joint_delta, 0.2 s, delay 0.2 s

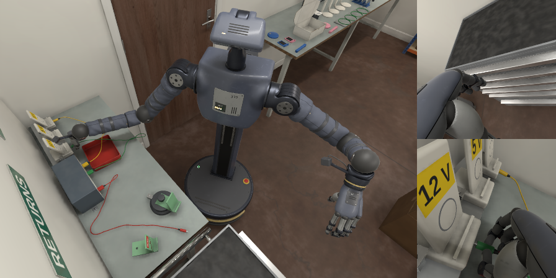R joints 8 33 38 72 -15 -81 87, 339 -749 40, 21 -14 -97, -56 -83 0, 0, tips 16 37 106, 19 56 108, 7 45 62, -10 43 56, -22 42 51. L joints 1 64 31 119 68 -93 14, 431 458 322, 0 0 -100, -100 0 0, 96, tips 15 12 123, 21 -106 124, 4 -106 125, -13 -107 122, -28 -104 102. Torso joints 758. Base. Camera 839 125 1107, -59 -16 -79, -31 95 4

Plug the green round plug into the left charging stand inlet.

R519508491475495505505500t506529478i507472476m500500500r500500500l500500500 L504504493500500502504500 B500500500
